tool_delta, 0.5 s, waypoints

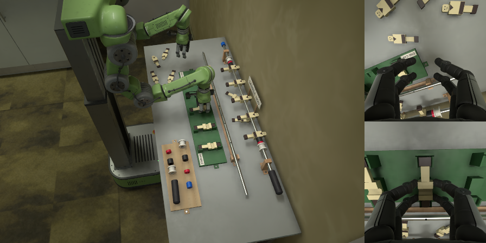R 97 1185 906, 1 100 0, -17 0 99, 27, tips 18 -21 146, 18 22 146, -18 22 146, -18 -21 146. L -7 1096 1244, 0 100 0, 25 0 97, 37, tips 18 27 146, 18 -27 146, -18 -27 146, -18 27 146. Base. Camera 1231, -1 82 57, 100 1 0

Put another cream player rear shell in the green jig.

R500500502499501501503t500498500i500502500m500502501r500497501 L500500500500500500501t500500500i500500500m500500500r500500500 B500500500
